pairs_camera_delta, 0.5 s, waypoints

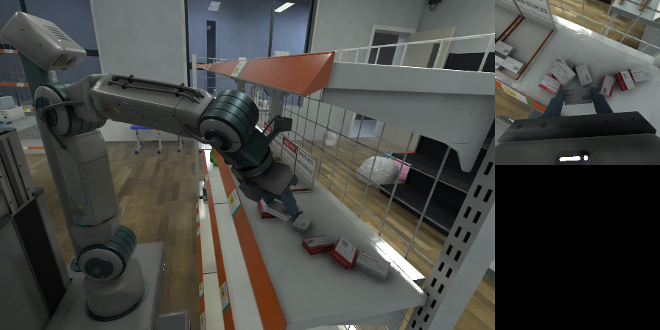R 67 80 484, 42 64 64, 69 24 -68, 52. Base. Camera 1280, 5 -92 -38

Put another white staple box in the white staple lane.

position x=-28 y=-46 z=+134 rotation rx=-0.5 ry=+14.5 rz=+11.5 grip=-8 | base forward=+0 left=+0 turn_left=+0.0
